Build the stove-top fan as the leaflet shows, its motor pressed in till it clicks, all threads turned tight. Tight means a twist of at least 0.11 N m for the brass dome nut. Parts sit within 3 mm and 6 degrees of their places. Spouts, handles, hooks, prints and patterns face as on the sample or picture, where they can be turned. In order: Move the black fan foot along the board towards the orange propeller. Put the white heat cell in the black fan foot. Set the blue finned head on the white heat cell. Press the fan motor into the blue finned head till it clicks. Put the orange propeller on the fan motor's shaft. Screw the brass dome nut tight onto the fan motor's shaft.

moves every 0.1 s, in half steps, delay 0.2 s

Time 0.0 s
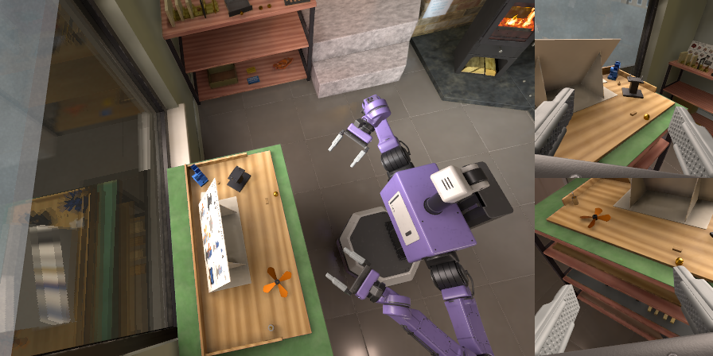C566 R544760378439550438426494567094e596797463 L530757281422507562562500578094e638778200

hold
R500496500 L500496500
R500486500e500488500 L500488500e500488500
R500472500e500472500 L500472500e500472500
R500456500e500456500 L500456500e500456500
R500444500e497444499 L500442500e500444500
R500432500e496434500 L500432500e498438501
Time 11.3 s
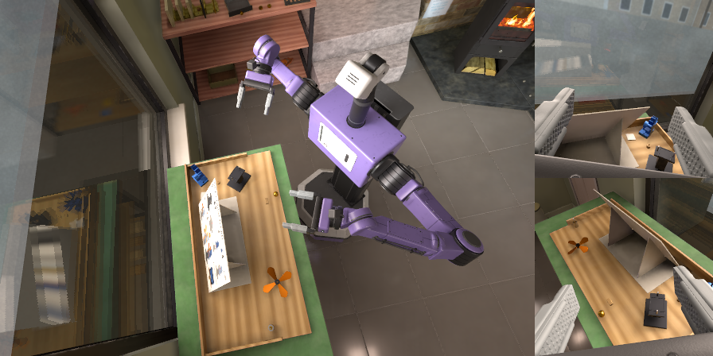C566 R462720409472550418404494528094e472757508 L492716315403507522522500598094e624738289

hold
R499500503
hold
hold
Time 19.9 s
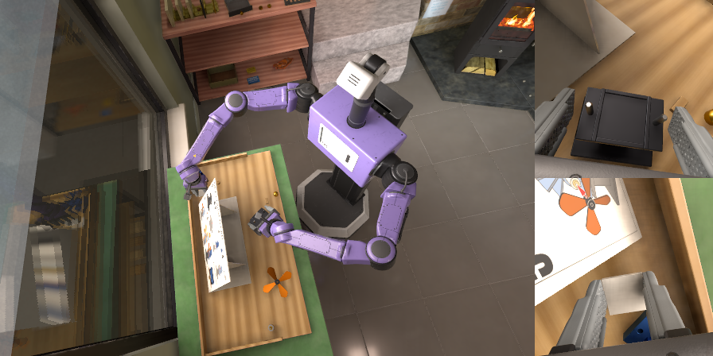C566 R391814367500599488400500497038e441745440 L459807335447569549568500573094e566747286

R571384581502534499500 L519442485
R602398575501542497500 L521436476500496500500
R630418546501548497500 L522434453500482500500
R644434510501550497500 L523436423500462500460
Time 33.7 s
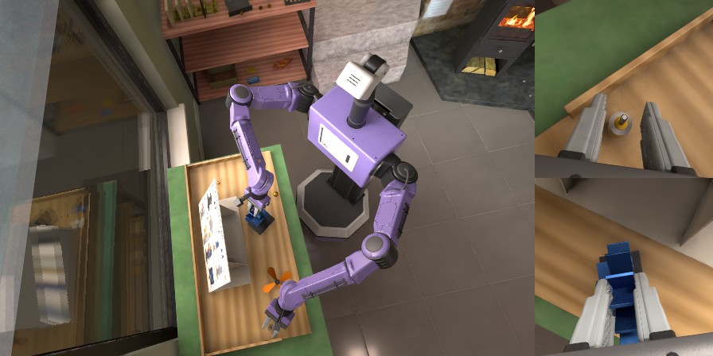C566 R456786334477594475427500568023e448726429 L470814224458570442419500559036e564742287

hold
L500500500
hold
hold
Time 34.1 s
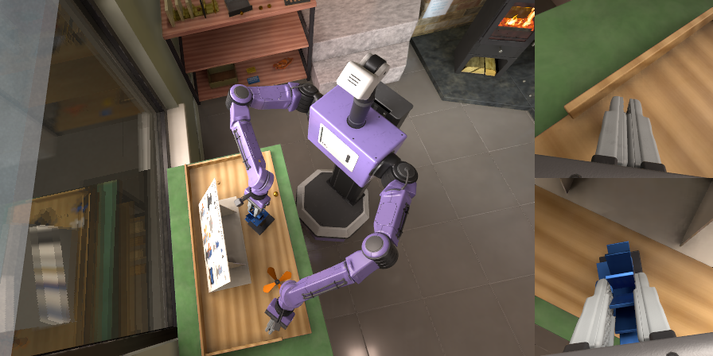C566 R456786334477594475427500568023e448726429 L470814224458570442419500559005e564742287

hold
R500502500500500500523 L500480509508496502500
L503460521519492505500
L507444561542482513500
L514442605561472518500
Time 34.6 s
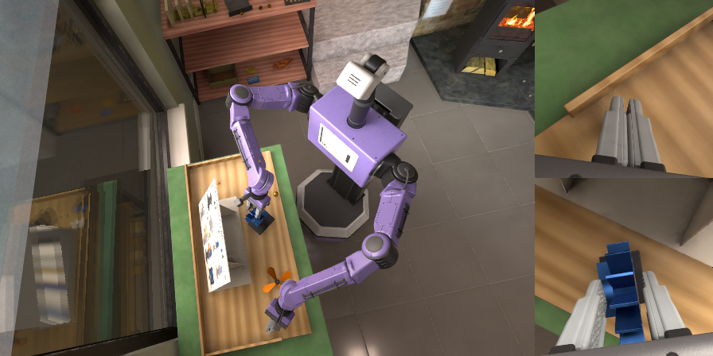C566 R456787334477594475427500568046e448726429 L470813224458570443419499559005e564742287

R503498501 L517452644577464523500
R503494501 L518462669586462525500
R505478504 L518472681588460526500
R506458506 L516480686590460525500
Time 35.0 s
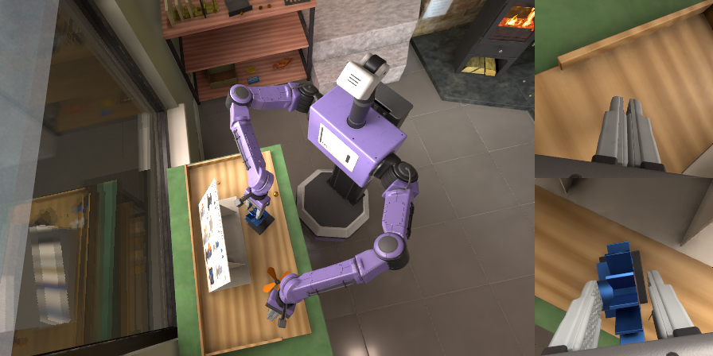C566 R456787334477594475427500568046e448726429 L472805239457581460413475542005e570736286

R507440508498498501500 L514482687590460525500
R504434511492496502460 L513486688591460527500
R487446521474490503460 L513486688591460527500
R470472533455486505468 L510488688591460527500
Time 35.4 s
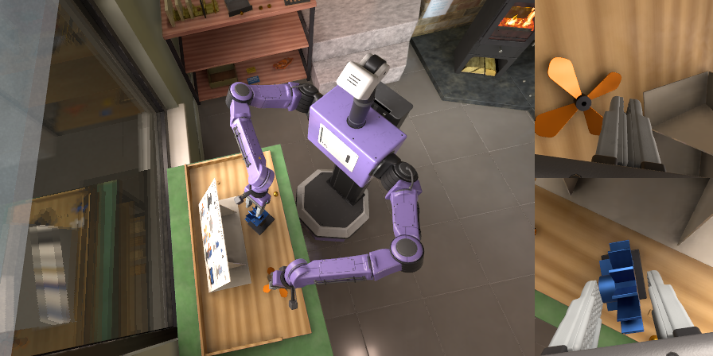C566 R457781335477594474426500568045e449724430 L474802267451586490413451505005e581735283

R459524537442482508500 L505486688591460527500
R461574536440482509500 L501486684588462526500
R474604526449484508500 L495486669583464524500
R489606513462486506500 L490488644575468522500
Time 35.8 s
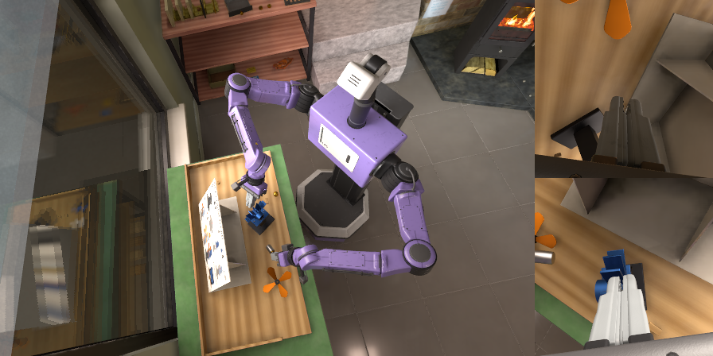C566 R453778339476585452422512561002e445727444 L475800295438576517424446463005e590740281

R509580495474490503500 L483488608558476518500
R519550485485494502500 L479490576541484511500
R519524485 L483492547
hold
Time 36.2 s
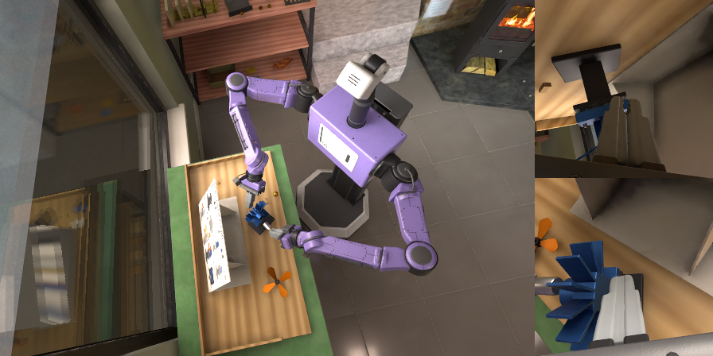C566 R451793341478572434417521552000e442741457 L473798317426560531438458433005e594744281

hold
hold
hold
hold
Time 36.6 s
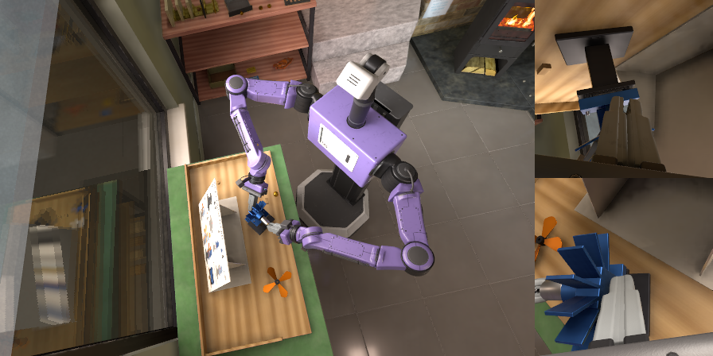C566 R453795339478571433417522551000e442743456 L472797321424557533441462429005e591745281

hold
hold
R500500500
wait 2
R502502499 L498498501501500502500
R502500496 L499498503
L498498504
R502500496 L496500505
L496502505
R502500499 L494502506
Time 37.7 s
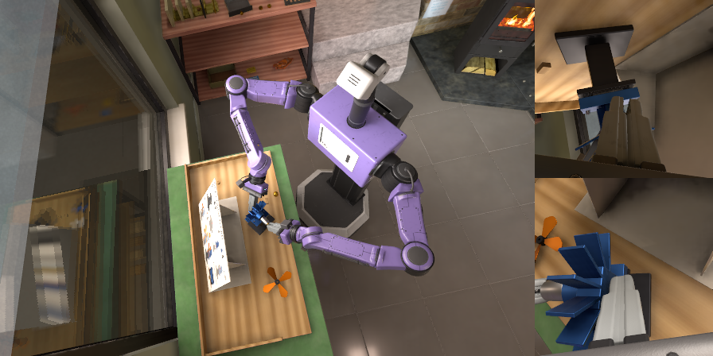C566 R453795339478571433417522551000e442742455 L471797321424556533441462429005e591745281

L496498505494500494500
L496494505488498486500e476460507
L494490506484498484500
L492490509484500484500
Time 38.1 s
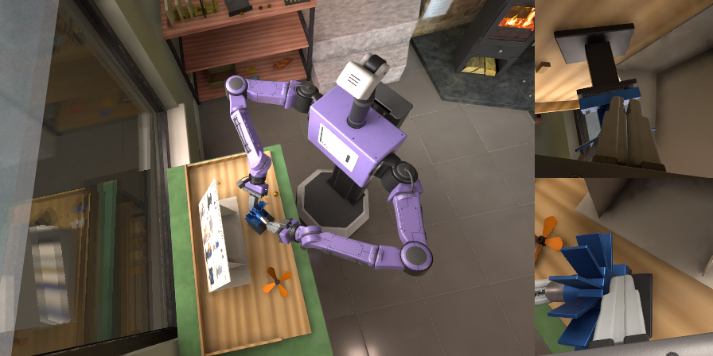C566 R453795338478571433417522551000e442742455 L471797322424556533441462429005e590745281

L488494511489500488500
L486496512
L490498510
hold
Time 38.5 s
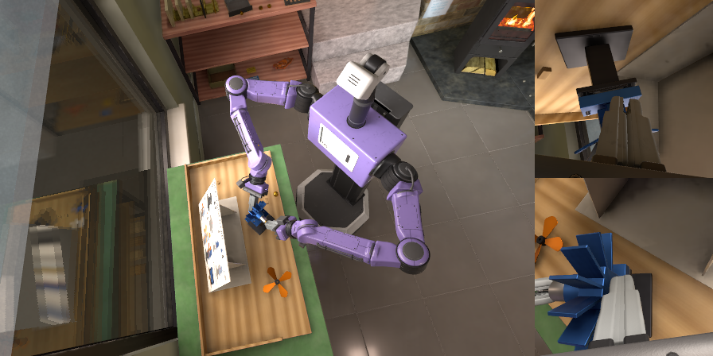C566 R453795339478571433417522551000e442743455 L469796323429565528438461432005e585738282

hold
hold
hold
R502500499 L497500502
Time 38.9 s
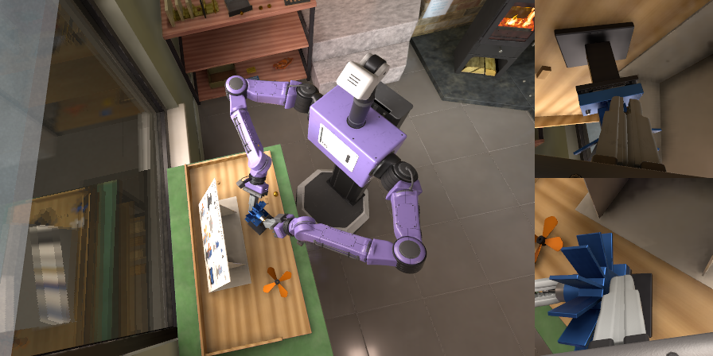C566 R453795338478571433417522551000e442742455 L468796325430566527437462432005e583737283

R502500496 L494500506
R504500495 L491502508
R506500494 L491502508
R508502493 L489502509
R508502491 L487504510
R510502490497496499500 L485504511
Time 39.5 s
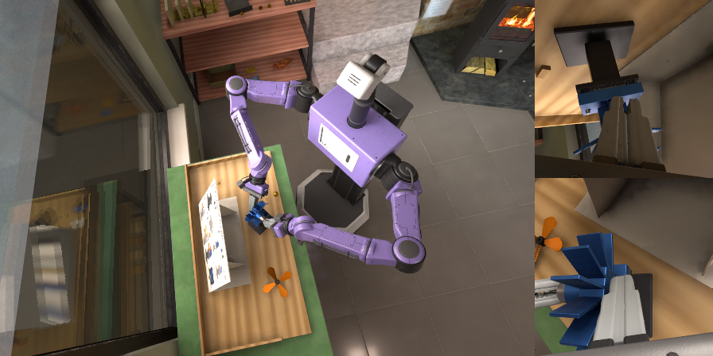C566 R453795338477571433417522551000e442742454 L468796325430566527437462432005e582737283

R512502489 L484504512
hold
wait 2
R509500492 L489504509
R507500496 L493502504
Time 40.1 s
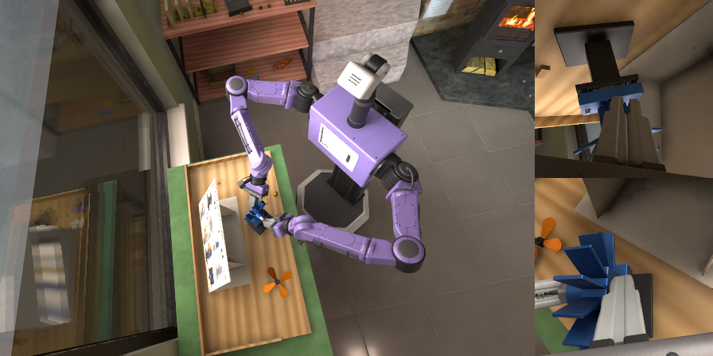C566 R453795338476571434417521552000e441742454 L468796325430566527437462432005e582737283

R503500501 L497502502
R499500503 L502500499500500500526
R498500505
R498500504
hold
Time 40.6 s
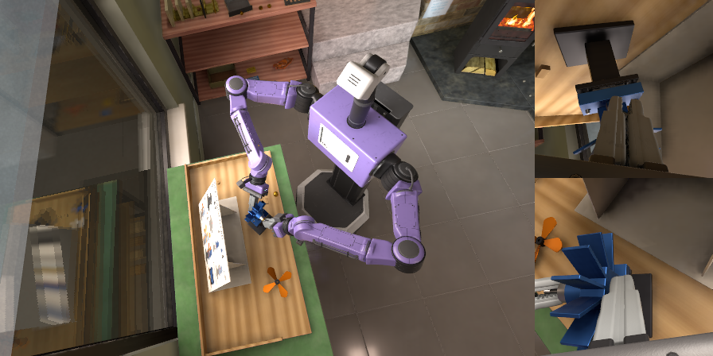C566 R453795338478571433417522551000e442742455 L467796325430566527437461432022e582737283

L505498497
L516492488
L531486478
L542482469494504497500
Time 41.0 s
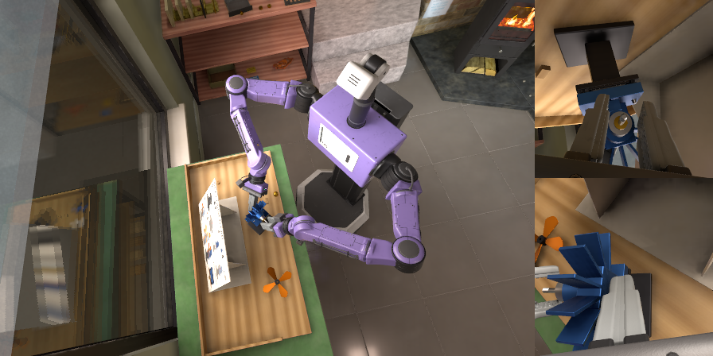C566 R453795339478570432416522550000e442743456 L468796325430566527437462432031e582737283

L548486459485510490516
L542496437465518479500
L537508415447528468500
L527518393433534460500
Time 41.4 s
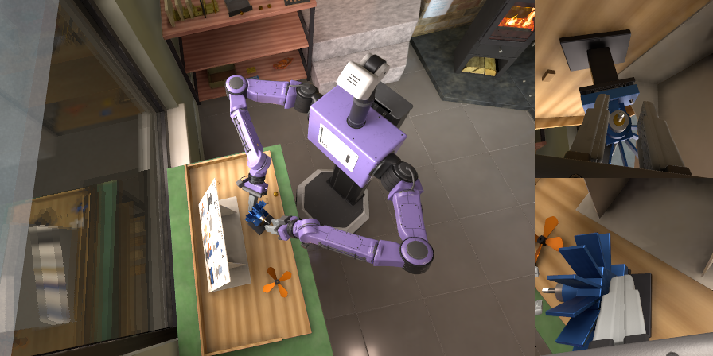C566 R453795339479570432416523550000e442743456 L473794321431568526436461434039e589736282

L519528379426538455500
L512534371423540454500
L507538367421540453500
L503542367421540453500
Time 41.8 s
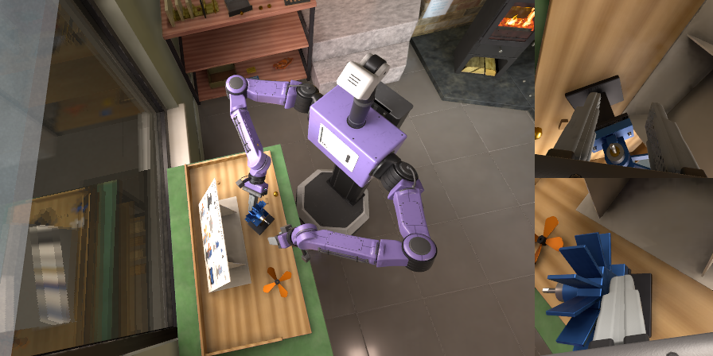C566 R453795339479570432416523550000e442743456 L478796306448585512420457458047e587730284

L498546368418540452500
L495552374419540454500
L494556384420538456500
L492554405430534462500
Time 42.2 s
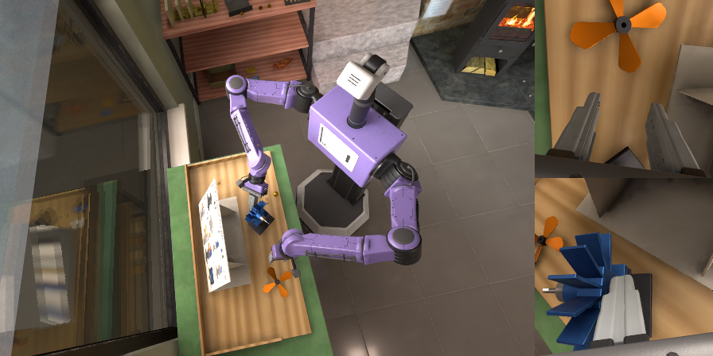C566 R453795339478570432416522550000e442743456 L479803286470594484405469493047e574724289

L494550430443528468500
L495534459460518479500
hold
L498506492
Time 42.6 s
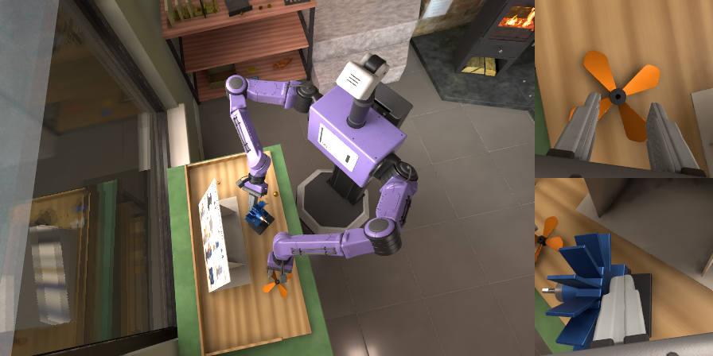C566 R453795339478570432416522550000e442743456 L478811271484587453402493520047e560723295

L499502498497502499500
hold
L500500500
L500504500
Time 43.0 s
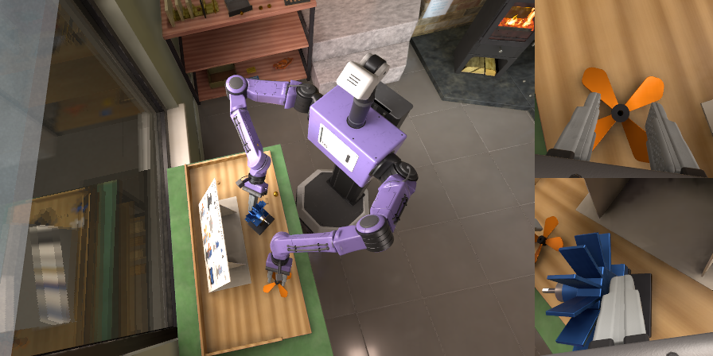C566 R453795339479570432416523550000e442743456 L477813268486583446403500524047e556723297

L499520494
L499536489499500498500
L497546486
L497544486
L497532490
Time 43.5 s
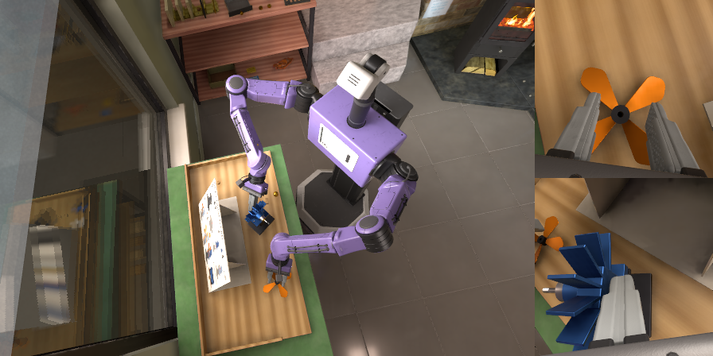C566 R453795339479570432416523550000e442743456 L477816267486583446403500524047e556725297

hold
hold
hold
hold
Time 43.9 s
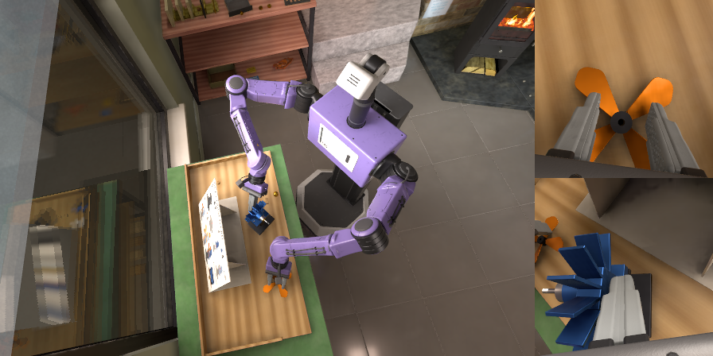C566 R453795339479570432416523550000e442743456 L477821266487583446403500524047e554729297

L500500500500500500460
L500500500500500500460
L500500500500500500460
L500500500500500500480
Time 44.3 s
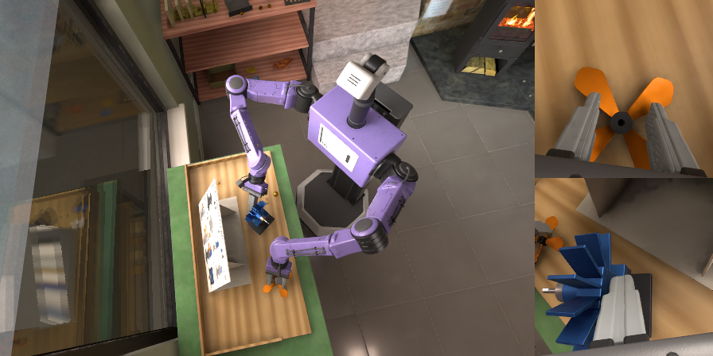C566 R453795339479570432416523550000e442743456 L477822266487583446403500524032e554729296

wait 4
R492492509502502499500 L502482499
R482478517504502500500 L501464502504500502500
R483444519507504501500 L501446511514498513500
R493410511514508501540 L500442525529494523500
R511392496525514504540 L502442547546492536500e588482461
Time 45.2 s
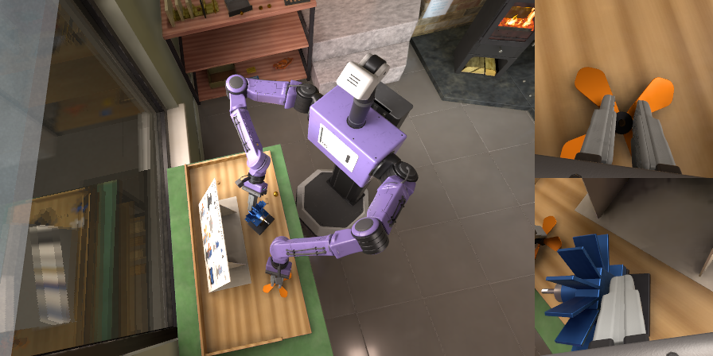C566 R452794340478571433417522550000e442742457 L477820265486583446403500525020e554728296

R528394480537518504540 L503444570559490547500
R539424467544522505518 L504448588566488555500
R543458462544522505500 L504452601569488557500
R532498468534518504500 L502456609572488558500
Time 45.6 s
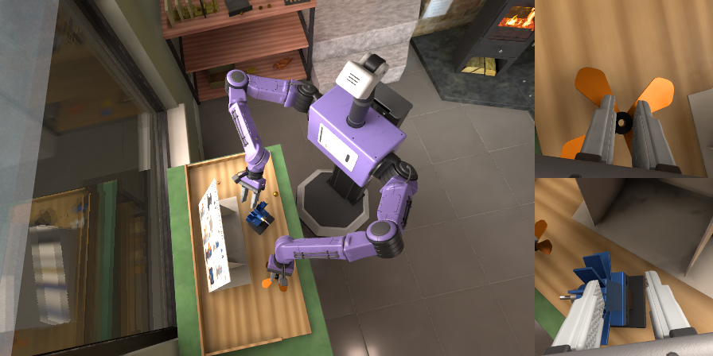C566 R451780340474577442420516557043e443732453 L477811271475589462404481519020e566724292

R516524479523512503500 L501458615572488558500
R500540488510506501500 L500462617572486558500
R493544492 L500464617572486558500
R492544493 L499466616572488558500
